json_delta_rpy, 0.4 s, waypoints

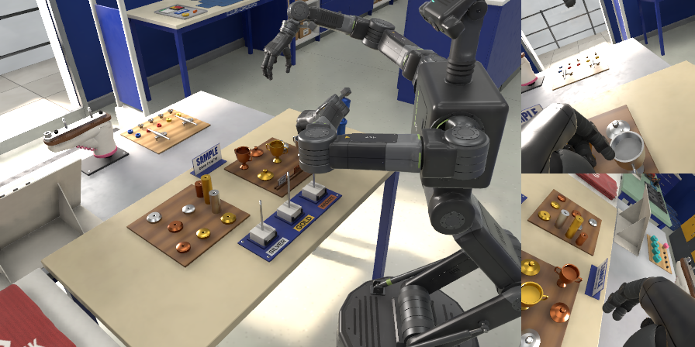R 520 -398 296, 1 0 -100, 71 71 1, 69, tips 15 5 124, 23 89 126, 7 88 126, -10 40 66, -21 39 60. L 387 -242 139, -5 -37 -93, -87 47 -14, 12, tips 15 -28 125, 15 -65 126, 6 -44 74, -10 -40 66, -21 -39 60. Base. Camera 307 1117 926, 16 -80 -58, -99 -16 -6

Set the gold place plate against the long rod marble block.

{"right": {"position": {"x": -0.7, "y": -2.7, "z": -0.6}, "rotation": {"roll": -0.2, "pitch": 0.1, "yaw": 0.0}, "thumb": {"thumb_x": 0.0, "thumb_y": -0.4, "thumb_z": 0.1}, "index": {"index_x": 0.0, "index_y": -0.2, "index_z": 0.0}, "middle": {"middle_x": 0.0, "middle_y": -0.2, "middle_z": 0.0}, "ring": {"ring_x": 0.0, "ring_y": 0.0, "ring_z": -0.1}, "little": {"little_x": 0.2, "little_y": 0.0, "little_z": 0.0}}, "left": {"position": {"x": -0.6, "y": 0.5, "z": -64.8}, "rotation": {"roll": -0.1, "pitch": -0.1, "yaw": 0.0}, "grip": 0.13, "thumb": {"thumb_x": 0.0, "thumb_y": 0.2, "thumb_z": 0.0}, "index": {"index_x": -0.1, "index_y": -0.5, "index_z": 0.1}, "middle": {"middle_x": 0.0, "middle_y": 0.0, "middle_z": 0.2}, "ring": {"ring_x": 0.0, "ring_y": -0.1, "ring_z": 0.1}, "little": {"little_x": 0.2, "little_y": 0.0, "little_z": 0.1}}, "base": {"forward": 0.0, "left": -0.1, "turn_left": 0.0}}
